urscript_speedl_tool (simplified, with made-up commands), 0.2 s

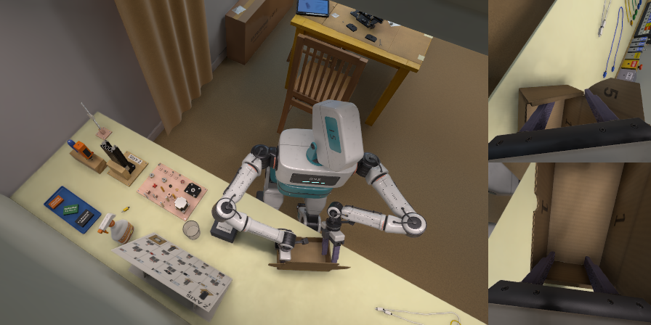R 203 1497 283, 2 100 0, -4 0 -100, 75. L 418 1434 243, 0 74 -67, 24 -65 -72, 77. Base. Camera 2233, 1 89 46, 100 -1 0

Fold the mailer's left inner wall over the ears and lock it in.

right: speedl(in_tool([0.003, 0.000, 0.003, 0.01, 0.01, 0.00]), a=5)
right: rq_move(106)
left: speedl(in_tool([0.024, -0.056, 0.063, 0.00, 0.00, 0.00]), a=5)
left: rq_move(105)
set_base([0.000, 0.000, 0.00])
